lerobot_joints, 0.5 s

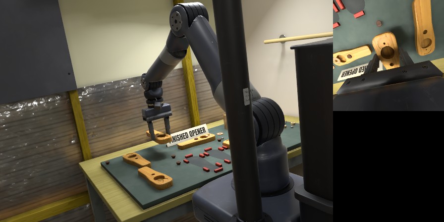R joints -5 41 77 0 61 8, 557 47 97, 0 0 -100, 5 100 0, 57. Torso joints 519. Base. Camera -515 540 437, 88 -44 -20, -47 -87 -15
{"j1.pos": -5.5, "j2.pos": 41.2, "j3.pos": 77.3, "j4.pos": -0.3, "j5.pos": 61.3, "j6.pos": 8.4, "grip.pos": 52, "t1.pos": 519.1, "forward.pos": 0.0, "left.pos": 0.0, "turn_left.pos": 0.0}

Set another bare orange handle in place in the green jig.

{"j1.pos": -0.9, "j2.pos": 36.1, "j3.pos": 81.5, "j4.pos": -0.3, "j5.pos": 62.4, "j6.pos": 26.5, "grip.pos": 43, "t1.pos": 519.1, "forward.pos": -0.1, "left.pos": 0.1, "turn_left.pos": 0.0}
